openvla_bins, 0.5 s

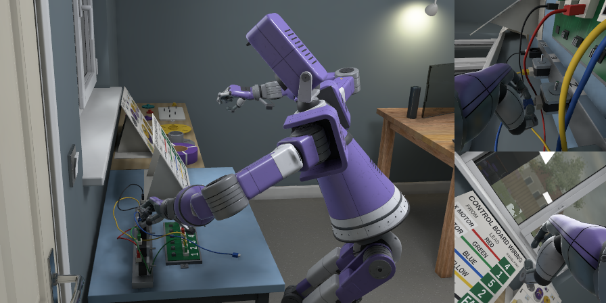R -20 -182 2108, -70 57 44, -71 -51 -48, 14, tips 17 27 106, 17 67 108, 7 43 74, -10 40 66. L -290 229 1664, -84 51 17, 10 46 -88, 5, tips 16 -33 107, 18 -59 108, 6 -45 62, -10 -43 55. Base. Camera 843, 3 -95 -32

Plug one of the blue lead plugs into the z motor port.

128 128 128 128 128 128 37 128 128 128 128 128 128 128 128 128 128 128 128 128 129 128 129 129 128 0 128 128 128 128 128 128 128 128 128 128 128 128 128 128 128
